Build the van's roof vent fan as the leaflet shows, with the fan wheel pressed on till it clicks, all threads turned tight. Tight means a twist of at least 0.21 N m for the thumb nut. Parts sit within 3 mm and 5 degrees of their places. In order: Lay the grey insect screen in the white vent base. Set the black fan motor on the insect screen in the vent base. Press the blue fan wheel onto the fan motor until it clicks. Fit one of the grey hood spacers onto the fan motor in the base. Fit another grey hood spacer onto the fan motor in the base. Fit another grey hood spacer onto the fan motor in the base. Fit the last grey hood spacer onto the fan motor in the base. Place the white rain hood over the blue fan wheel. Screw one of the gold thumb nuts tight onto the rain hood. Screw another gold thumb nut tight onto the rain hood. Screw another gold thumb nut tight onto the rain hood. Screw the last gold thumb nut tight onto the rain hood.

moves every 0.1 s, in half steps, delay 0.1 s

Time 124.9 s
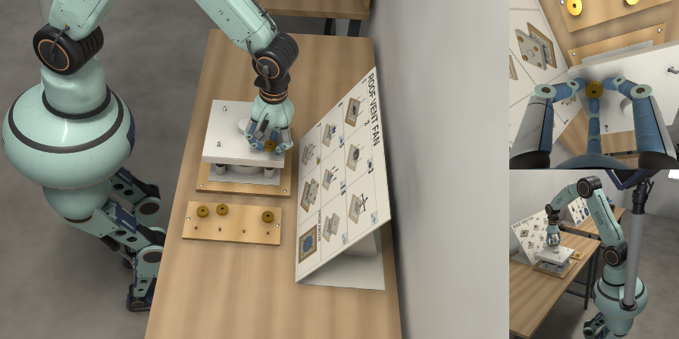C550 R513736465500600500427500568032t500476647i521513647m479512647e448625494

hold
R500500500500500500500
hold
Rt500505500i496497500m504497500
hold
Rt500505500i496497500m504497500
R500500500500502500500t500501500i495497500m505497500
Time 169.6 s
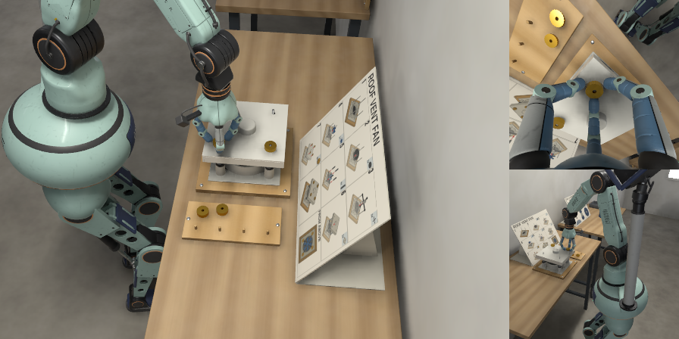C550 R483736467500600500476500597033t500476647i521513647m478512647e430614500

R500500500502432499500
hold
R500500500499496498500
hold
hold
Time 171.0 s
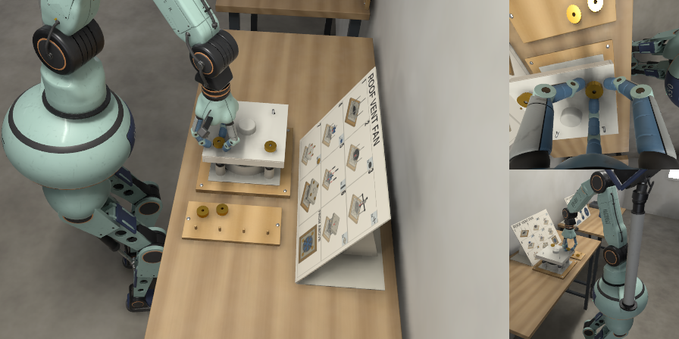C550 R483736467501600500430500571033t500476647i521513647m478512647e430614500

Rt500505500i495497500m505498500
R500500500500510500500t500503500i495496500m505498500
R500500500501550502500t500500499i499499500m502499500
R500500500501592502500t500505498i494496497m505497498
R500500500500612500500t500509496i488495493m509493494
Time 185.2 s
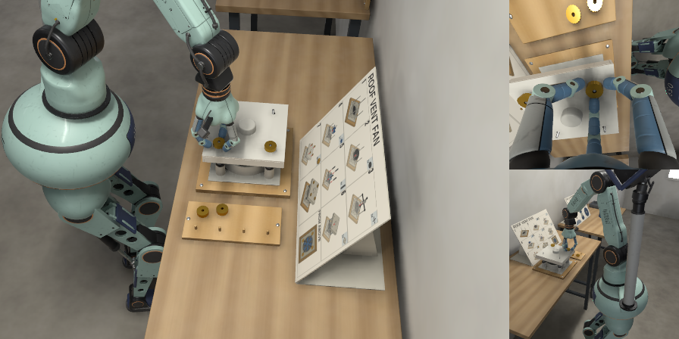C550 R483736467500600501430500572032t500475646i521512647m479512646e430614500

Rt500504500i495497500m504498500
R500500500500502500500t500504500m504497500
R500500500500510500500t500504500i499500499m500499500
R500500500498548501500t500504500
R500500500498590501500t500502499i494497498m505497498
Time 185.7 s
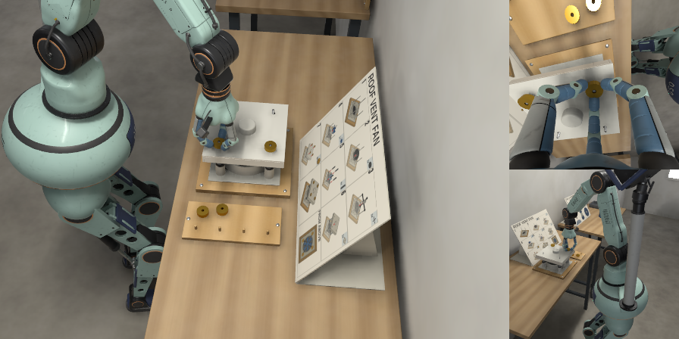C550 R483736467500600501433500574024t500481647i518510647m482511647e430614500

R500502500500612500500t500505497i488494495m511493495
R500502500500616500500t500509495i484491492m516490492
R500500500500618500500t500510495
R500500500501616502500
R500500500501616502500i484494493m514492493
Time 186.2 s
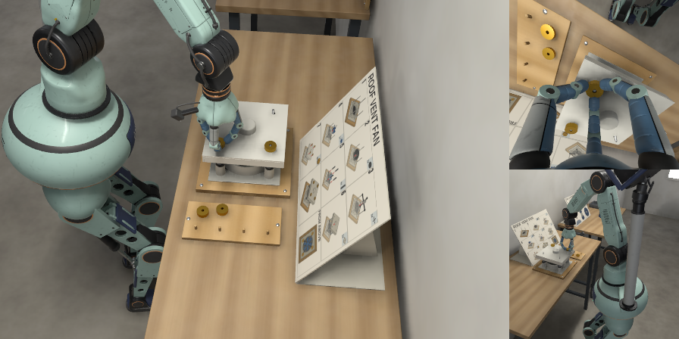C550 R483736467500600500526500597021t500482646i517508647m484509646e430614500

R500500500498616501500
R500500500498616501500
R500500500500616500500
R500500500500616500500
R500500500501616502500
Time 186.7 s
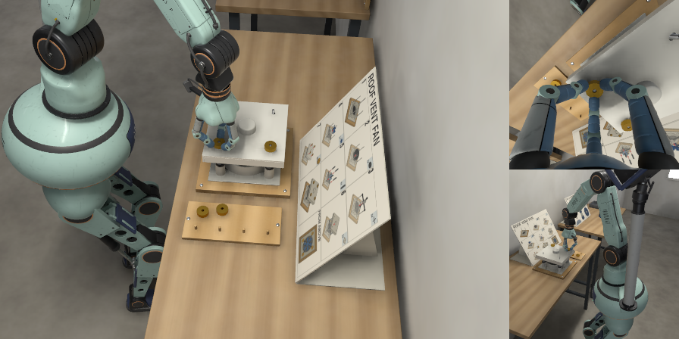C550 R483737467500600500598500521021t500482646i517508647m484509646e430614500

R502500499501616502500
R502502499500616500500
R500502500500616500500
R500500500500608500500
R502500499498568501500
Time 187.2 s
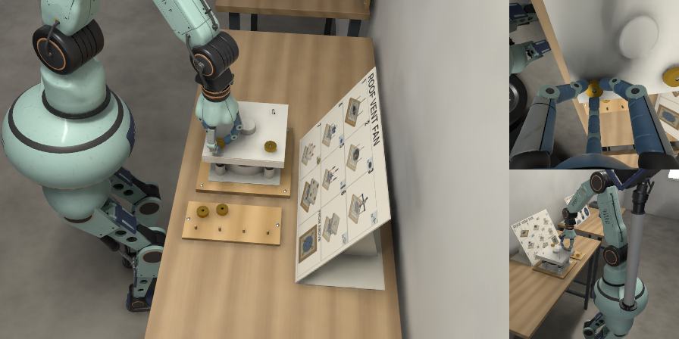C550 R483737467500600501563501422021t500481646i517508647m484510646e430614499

hold
R502500499500504500500i483497492m511491493
hold
R502502499500502500500t500513494i480495491m514489491
R502500499500514500500t500519490i472491484m522485485
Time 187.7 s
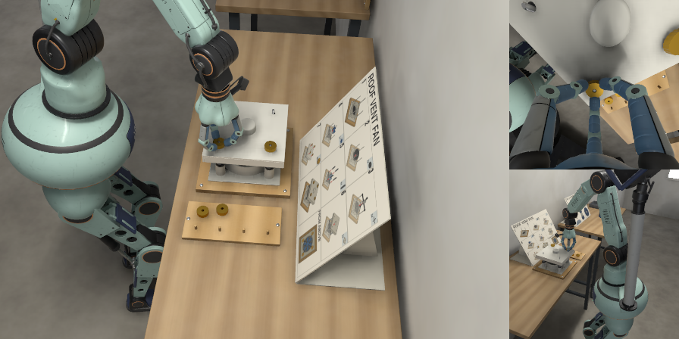C550 R483737467500600501537501407021t500481646i518507646m485510646e430614500

R502500499500530500500t500521489i471490483m523484484
R501500497500536500500
R501500497500538500500i471490483m523484484
R501500497500538500500
R503500497500540500500
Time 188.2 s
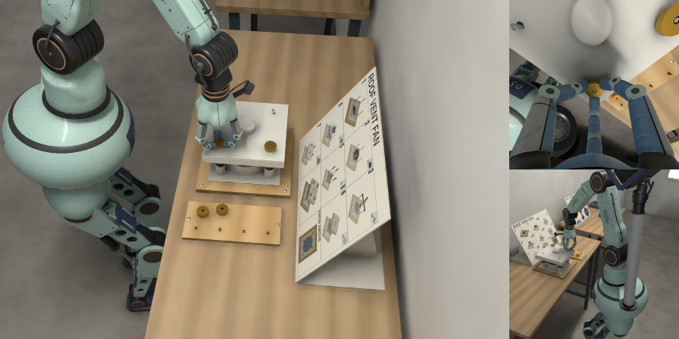C550 R483737467501600501512501401020t500482646i517507646m485509646e430614499

R503500497500540500500
R503500497500538500500
R503500497498538501500
R503500497498538501500i469493483m521481484
R499500498500538500500i471496484m522480483
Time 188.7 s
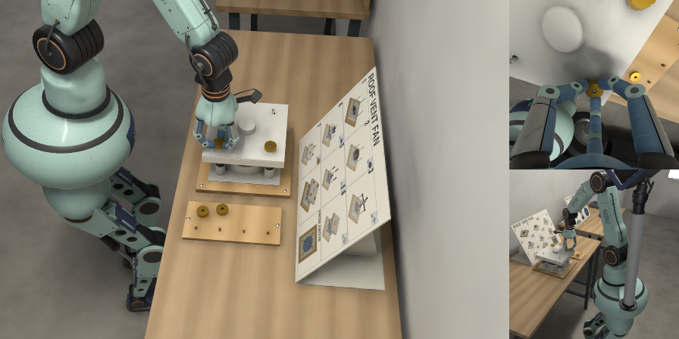C550 R483737467501600501476501403019t500482646i517504646m486511646e430614500

R499500498500538500500
R499500498500538500500t501520489i471499485m521477483
R497500499500538500500t501520489i471501485m519475483
R497500499500538500500
R497500499501538502500t501520489i470503485m518472483
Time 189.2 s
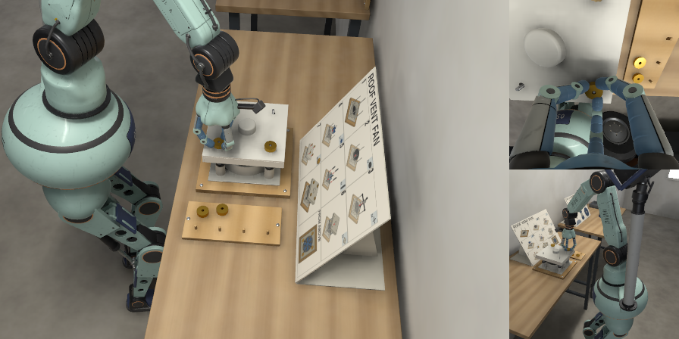C550 R484737467501600501443501418019t500483646i516502645m487514646e430614499

R497500499501528502500
R497500499500518500500t501520489i469504485m517471482
R497500499500514500500
R500500500500494500500t501520489i469506485m517469482
hold
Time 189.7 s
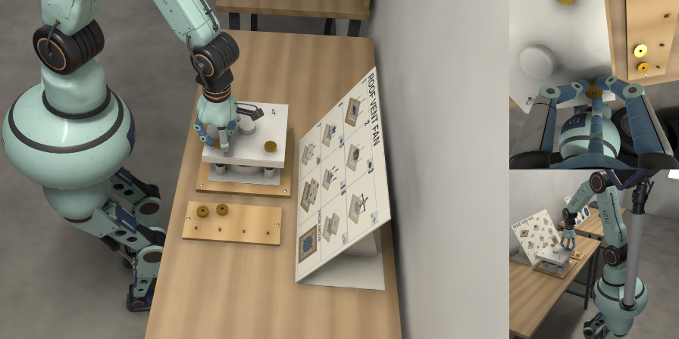C550 R484737467501600501426501433019t500483646i516502645m487514646e430614499

R498500501t501519489i470506485m517468481
R498500501500502500500
hold
Rt501510495i485499493m514487491
Rt500500501i500499500m501501500
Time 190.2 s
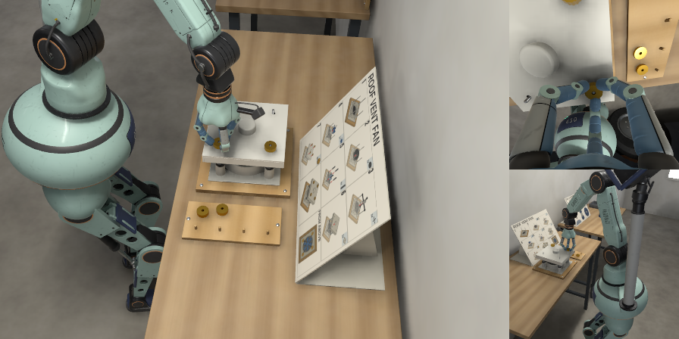C550 R484737467501600501430501429019t500483645i515503645m483512647e431614499

Rt500498500i502501500m500502500
Rt500496500i503503500m497502500
Rt500492500i507508500m493502500
Rt500491500i508509500m492501499
Rt500495501i505509501m495500500
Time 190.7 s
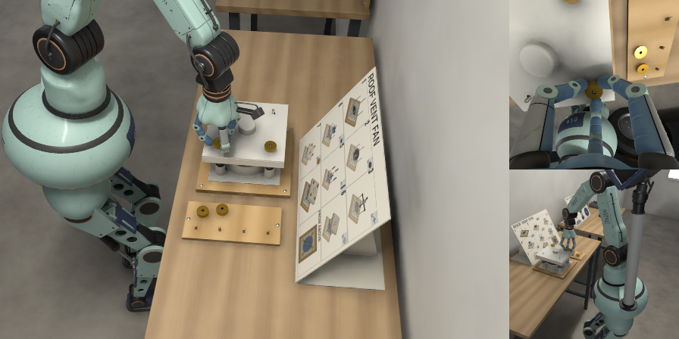C550 R484737467501600501429501429027t500478646i519505646m481515647e430614499

Ri502505501m498499500
R500490500500498500500i499502501
R499472498500496500500m500499500
R496468493497484497500i499500500
R493478483494462494500
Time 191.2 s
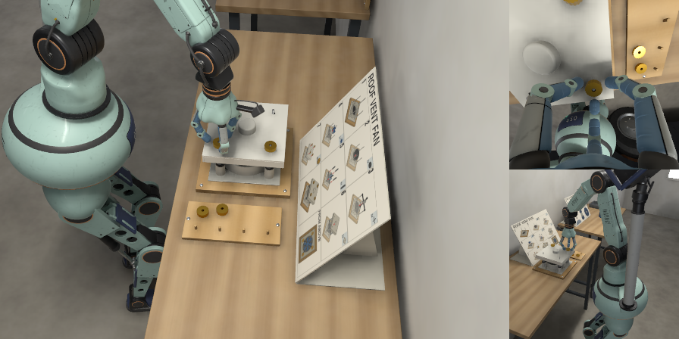C550 R483734467501600501430501428038t500473647i524513647m476514647e429614500

R488488476491446490500
R488494474489442491500
R487494473487440492500
R487494473485438492500
R487492473483440493500
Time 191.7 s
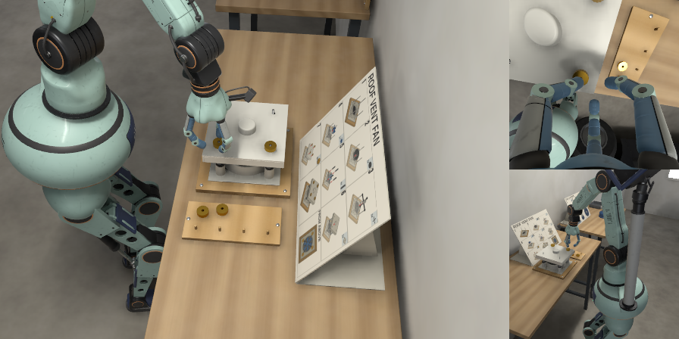C550 R481730461510599494471498404038t500473647i523513647m476514647e422611502

R486492475481440493500
R488496474480440496500
R487500473481440500500
R487510473482440503500
R487522473483438507500
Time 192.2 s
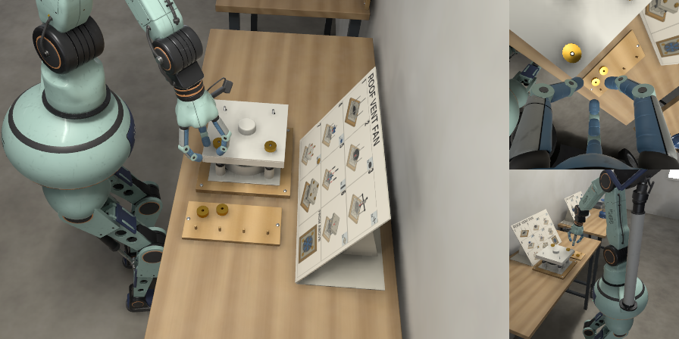C550 R478729453520597486527481406038t500473647i523513647m476514647e418610504

R488532474485438511500
R490536474485440511500
R490536474485440511500
R488536474485438513500
R488536474485440513500
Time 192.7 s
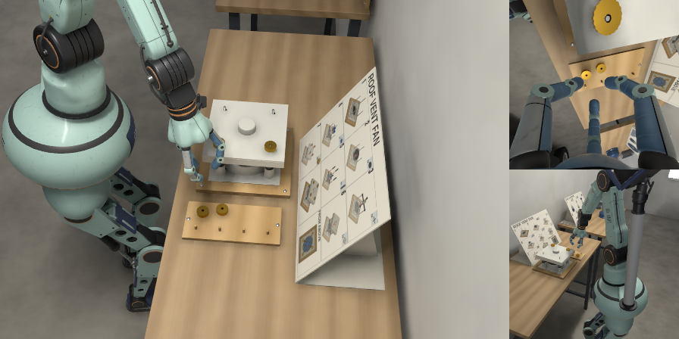C550 R475737446521596483575474439038t500473647i523513647m476514647e423612498

R488534476487444511500
R490530480488452510500
R493522483492462507500
R497512490495478504500
R497504497497492503500
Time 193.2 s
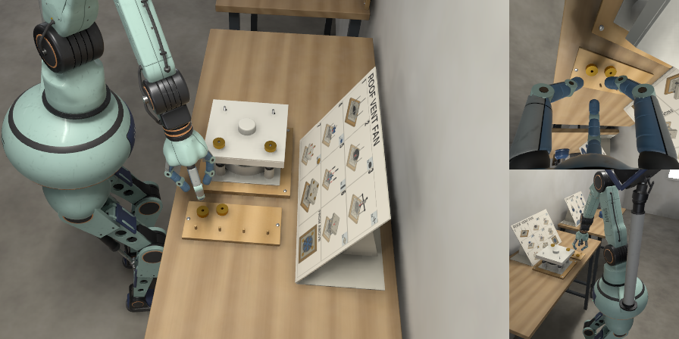C550 R472745439520596482596478485038t500473647i523513647m476514647e428615491

hold
R500500500500500500500
hold
hold
hold
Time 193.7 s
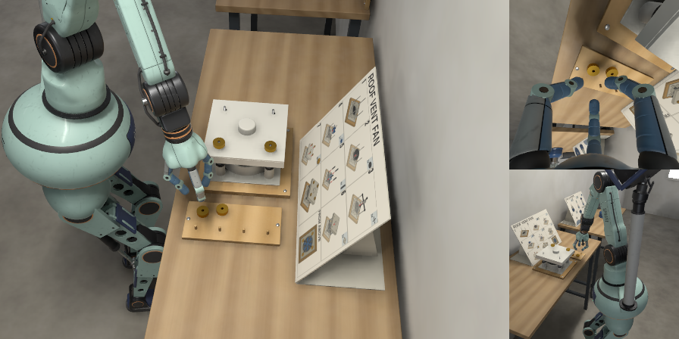C550 R472746439519596482597479489038t500473647i523513647m476514647e429615490

R504508499503500503500
R505516496509500508500
R508524493515498514500
R512532490519498519500
R512536490519500519500
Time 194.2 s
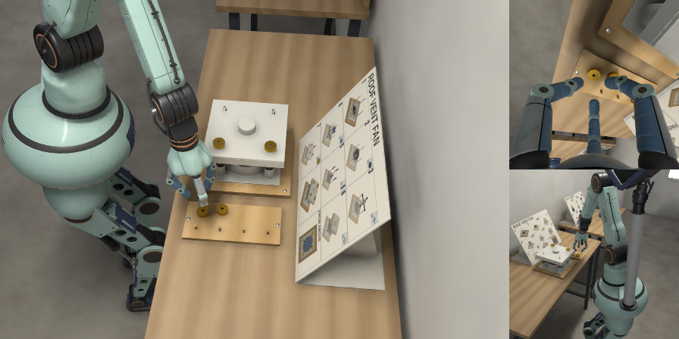C550 R473750438511599490598487488038t500473647i523513647m476514647e433618486

R508538491516500518500
R505538494510498512500
R503534497
R500530500501500502500
R500526500
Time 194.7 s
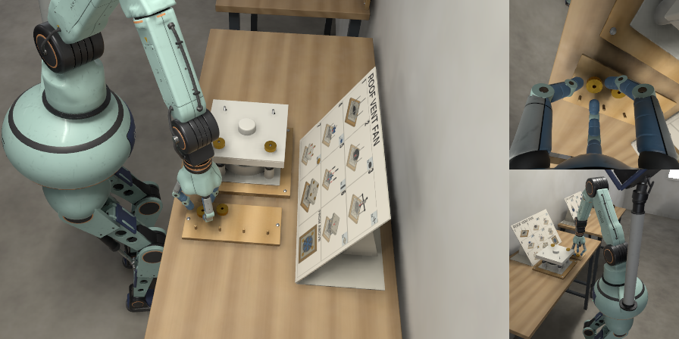C550 R474760437500600500599500488038t500473647i523513647m476514647e442627476

hold
R501504502
hold
hold
hold
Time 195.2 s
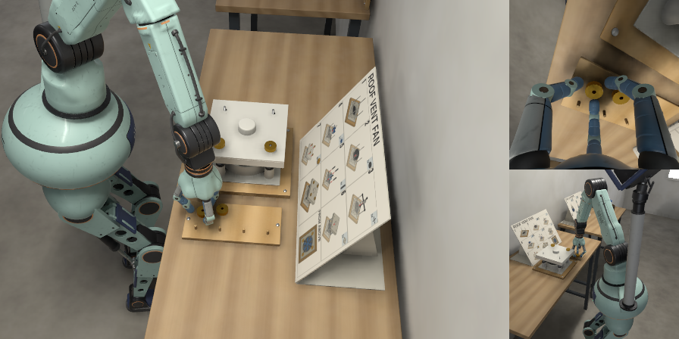C550 R474763437500600500599500488038t500473647i523513647m476514647e444629475

Rt500505500i496498500m504497500
hold
Rt500505500i496498500
Rt500505500i495498500m504498500
Rt500505500i496498500m504498500
Rt500505500i496497500m504498500
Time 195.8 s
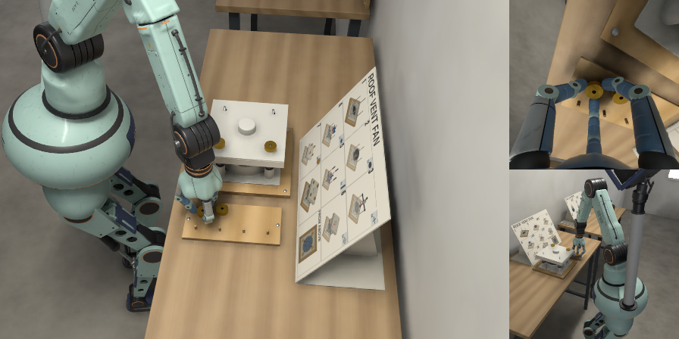C550 R474763437500600500599500488026t500480647i518511647m481511647e444629475

Rt500501500i500499500m502499500
Rt500506497i493495496m507496496
Rt500512494i485492492m514492492
Rt500516492i480489489m519489489
R500496500
R500480500i482490490
